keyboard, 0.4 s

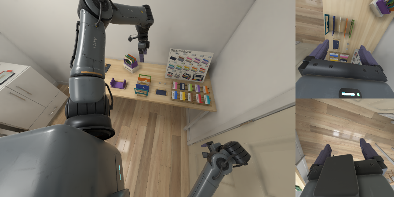R 361 669 32, 0 100 0, 25 0 -97, 94. L -34 478 700, 0 100 0, 21 0 98, 94. Base. Head 75 57. Camera 1647, 0 84 54, 100 0 0

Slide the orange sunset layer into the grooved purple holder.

R> f37 L> f37
